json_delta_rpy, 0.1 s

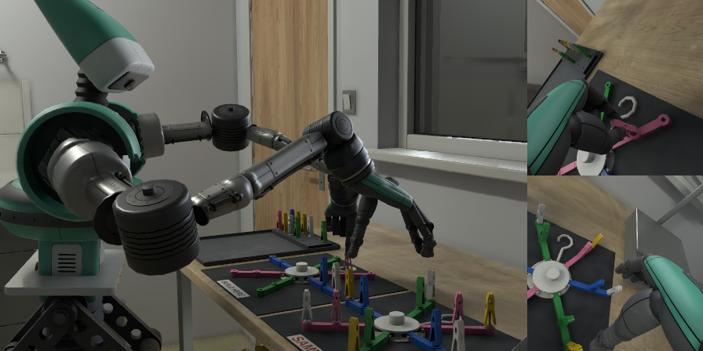R 523 -285 187, 0 0 -100, 100 0 0, 96, tips 15 -12 123, 21 106 124, 4 106 125, -13 107 122, -28 104 102. L 580 153 79, 0 4 -100, -21 -98 -4, 0, tips 15 -38 124, 16 -58 125, 7 -45 63, -10 -42 56, -22 -42 51. Base. Camera 187 -1243 441, 14 98 -13, 99 -14 -2

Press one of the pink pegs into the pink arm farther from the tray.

{}
